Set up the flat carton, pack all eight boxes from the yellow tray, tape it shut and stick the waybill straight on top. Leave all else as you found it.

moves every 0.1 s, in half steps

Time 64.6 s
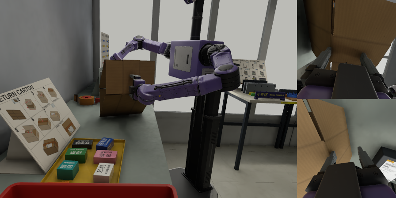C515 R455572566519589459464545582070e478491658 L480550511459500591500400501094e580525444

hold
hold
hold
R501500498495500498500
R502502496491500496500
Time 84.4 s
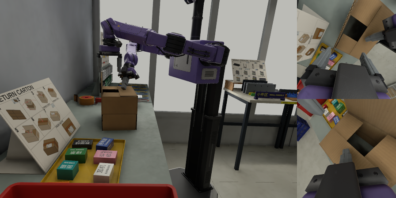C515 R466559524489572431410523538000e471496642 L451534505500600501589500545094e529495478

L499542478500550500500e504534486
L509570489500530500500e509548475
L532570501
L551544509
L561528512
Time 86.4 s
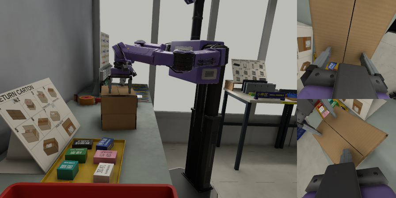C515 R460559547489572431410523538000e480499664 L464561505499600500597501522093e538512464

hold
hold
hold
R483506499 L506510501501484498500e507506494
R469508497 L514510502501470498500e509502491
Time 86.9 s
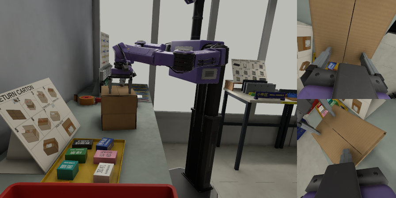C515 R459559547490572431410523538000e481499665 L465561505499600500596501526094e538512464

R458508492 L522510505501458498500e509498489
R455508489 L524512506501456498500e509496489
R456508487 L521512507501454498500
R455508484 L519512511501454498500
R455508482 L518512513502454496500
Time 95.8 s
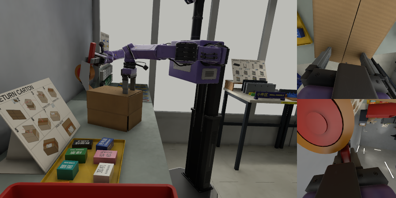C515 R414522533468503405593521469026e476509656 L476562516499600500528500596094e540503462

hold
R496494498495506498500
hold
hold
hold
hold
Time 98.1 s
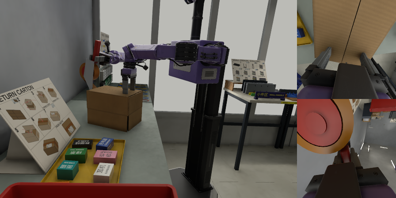C515 R422518529463500407591520464026e477518656 L476562516500600500528500596094e540503462

R504456495
R508460492498500495500
R515468491
R521478487499500497500
R525488487499498502500
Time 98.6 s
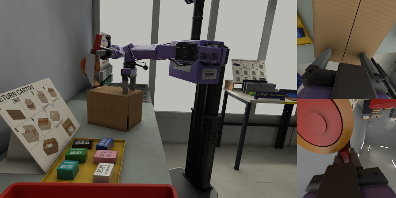C515 R424510528463500407591519464026e476512657 L476562516499600500528500596094e540503462

R525500487501500503500
R525506487502500505500
R525510489503500508500
R525512487503500508500
R528512486504500506500
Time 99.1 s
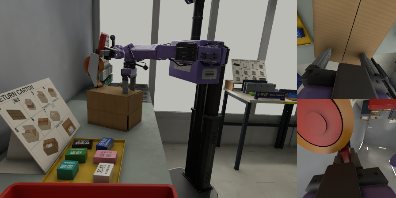C515 R431510526464499407590524464026e476516656 L476562516499600500528500596094e540503462

R531512483503500503500
R534512482503498503500
R537512481502498505500 L496510498500500500460
R531512483503500503500 L494488499509510504460
R529512484503500503500 L490466498516522509460
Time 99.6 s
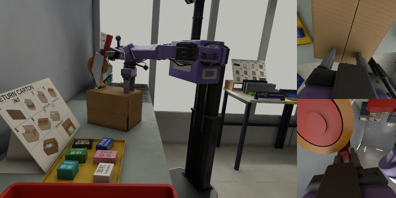C515 R439510523464499407589531465026e476519655 L476562516499600501529499596054e540504462

R521510487 L478458490524532515486e527516473
R517510490 L469470482523534517488e528530475
R514510493 L461486474525536518500e524542480
R510510493501500498500 L458494471525534518491e520538485
R507510494 L458494471526536516500e516534489
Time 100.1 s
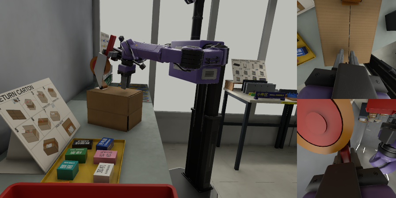C515 R442510521464499407588533465026e476519654 L469555513490597520554488584021e545509457

R509510495 L458496471523534517490e514536493
R509510495 L460492471523534517500e507534499
R509510495499500497500 L460492471523534517495
R509510495501500498500 L460492471525534518500
R510510493 L461496474523534517495
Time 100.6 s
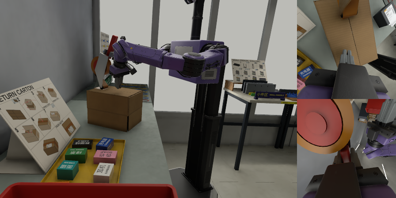C515 R444510520463499407587535466026e476520654 L462554507487591539573483566003e547516457

R512510492501500498500 L470510480518526513500
R514510493 L482526487512516508500
R516510494501500498500 L492542494
R514510493 L496548498e502528505
L500536500
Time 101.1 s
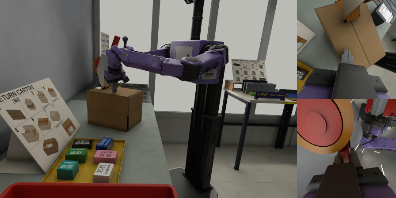C515 R448511519463499407586537466026e476521653 L457559504487585551583482552000e546521459

L500518500
hold
hold
R499510497
R502510496501500498500
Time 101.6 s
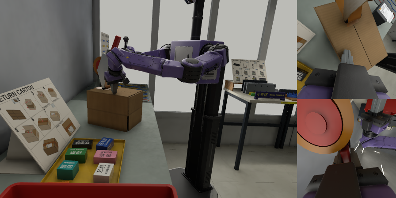C515 R448511519463499407586537466026e476521653 L457560504486585551583482552000e546522459

R517512490502498501500
R536514483503498503500
R552514477504498506500 L498516499
R558516473504500506500
R558516473504500506500
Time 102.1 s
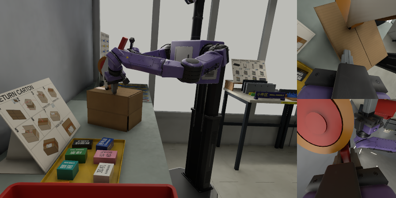C515 R458512515464499407583544467026e475522650 L457560504486585551583482552000e546522459

R558516473504500506500
R555516474504500506500
R558516473506498507500 L498518499
R558516473506498507500
R563518471506498507500
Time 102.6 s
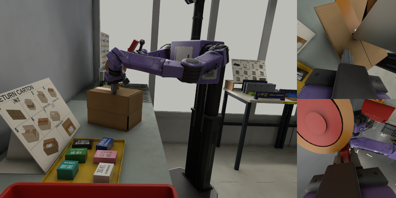C515 R471513510464499407579553469026e473524644 L457560504486585551583482552000e546522459

R566518470505500509500
R567520468505500509500
R566520470505500509500
R566520470505498509500
R568518471504498506500
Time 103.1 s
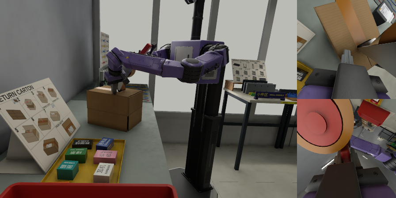C515 R486516505464499407572563472026e472525633 L457560504486585551583482552000e546522459

R566518470504500506500
R566518470506500507500
R564520469505500509500
R559518471505498509500
R550518476504500506500
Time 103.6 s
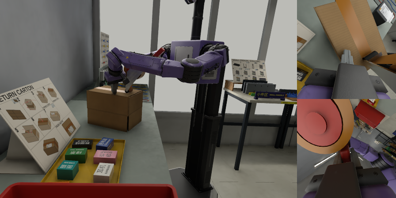C515 R501519499464499407566571474026e472526619 L457560504486585551583482552000e546522459

R544516480502500505500
R544516480504500506500
R542516479504498506500
R542514479503498503500e513510456
R537512481503500503500e513512460
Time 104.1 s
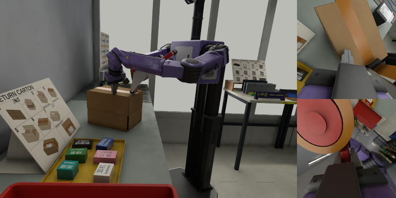C515 R511521495464499407560576476026e474526609 L457560504486585551583482552000e546522459

R533510484502500501500
R528510486502500501500
R525510487500500500500
R526510485502500501500
R525506487502500505500
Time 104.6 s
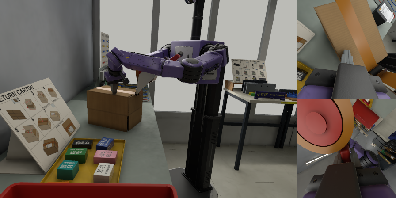C515 R517523492464500407560577477026e477528602 L457560504486585551583482552000e546522459

R517508490503498508500
R507512494503498508500 L500518500498502499500
R497516497503500508500
R494518499503500508500
R491516500
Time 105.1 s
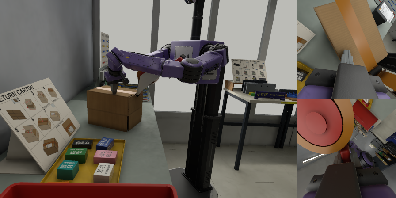C515 R520527491464500407556580479026e478528599 L457560504486585551584483552000e546522459

R488512503502500505500
R482508505
R480510506502502505500
R481520504503502508500
R486530502
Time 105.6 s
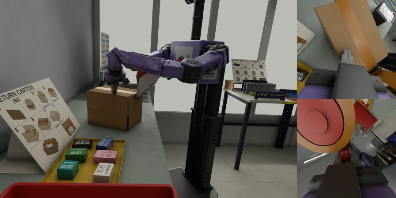C515 R518529492465500406557579478027e477529602 L457560504486585551584483552000e546522459

R487538501
R487536501503500508500
R473516506499500497500
R462492512495502487500
R451470516493502477500
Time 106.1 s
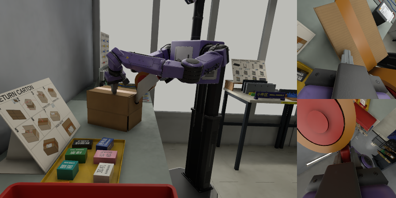C515 R515533493465500406563574476027e477532605 L457560504486585551584483552000e546522459

R451464516491502476500
R451462516490500474500
R454464515491500476500e493504541
R465474511494502484500e496504529
Re498502514
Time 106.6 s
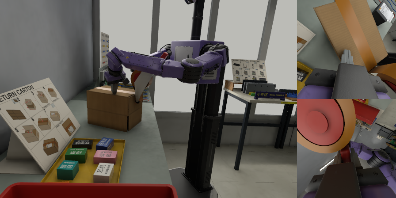C515 R507526496465500406577557471026e475533613 L457560504486585551584483552000e546522459

hold
hold
hold
R519460491
R536420483
R517384492498500504500
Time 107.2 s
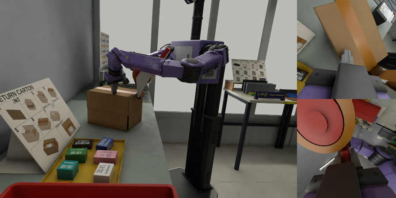C515 R511518495464500407576559471026e475530609 L457560504486585551584483552000e546522459

R468386512496498498500
R410412541491498491500
R376442563487498485500e483504628
R356470574482498481500
R350482576478498479500
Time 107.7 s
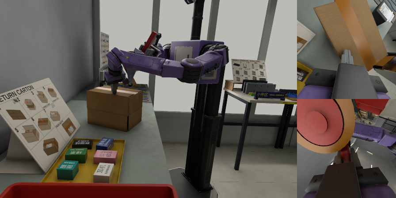C515 R494503504465497406581549468026e471525625 L457560504486585551584483552000e546522459

R349486575478498479500
R350488576481498478500
R350486576480498480500
R350486576480498480500
R350488576480498480500
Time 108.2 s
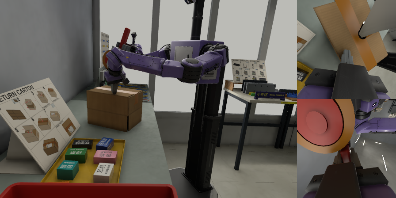C515 R458499522466487407589527464026e477527653 L457560504486585551584483552000e546522459

R355490576484498482500
R368496575490494487500
R384500573501488494500
R407508570514480504500
R428514573525476513500
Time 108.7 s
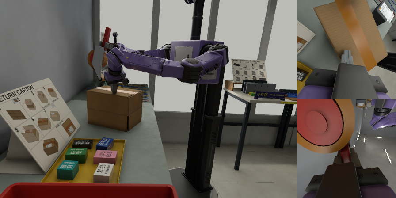C515 R433499538474487404594520472026e482517665 L457560504486585551584483552000e546522459

R451526577538470523500e513396530
R466536577547464532500e513424519
R475544576554458535500e506444505
R479548576555456538500e497458492
R478548578557456539500
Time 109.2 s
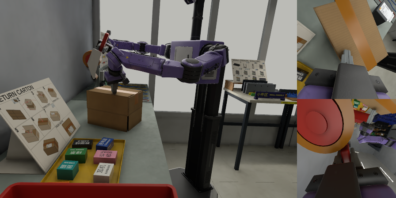C515 R426506554499515401591542505026e484500670 L457560504486585551584483552000e546522459

R478548578557456539500
R478546580557456539500
R478546580555456538500
R475546581555454540500
R474544583555454540500
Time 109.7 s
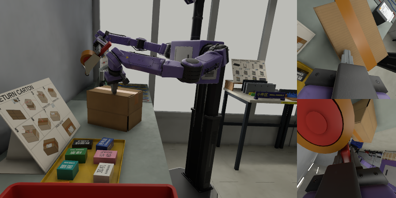C515 R422517575520559422565552556026e481494664 L457560504486585551584483552000e546522459

R472544584556454540500
R472542584557456539500e482478461
R469542585557456539500
R468540587557454539500
R465538588555454538500
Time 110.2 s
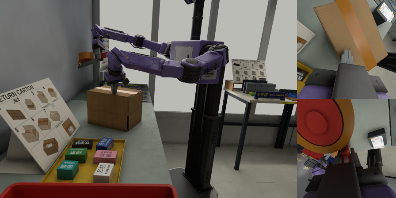C515 R416526595519590461528534590026e478489657 L457560504486585551584483552000e546522459

R466538586555454538500
R466542581554458537500
R468552573548460535500e502512514
R475582552534470526500
R482616531521480516500
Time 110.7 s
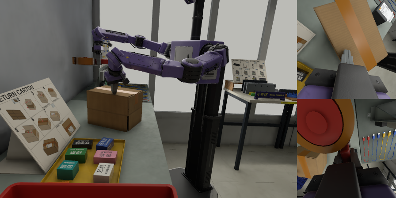C515 R410538612503600497497503600026e478489658 L457560504486585551584483552000e546522459

R491646511511490509500
R496660500e492556508
R499666493e492560503
R499670493e491562496
R499668493e487558485
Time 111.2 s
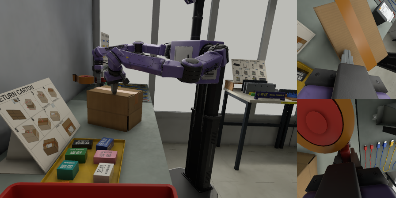C515 R409573613501600501494499600026e477500659 L457560504486585551584483552000e546522459

R499668493e488560477
R500668491e487566470
R500662491
R500628491
R499584493
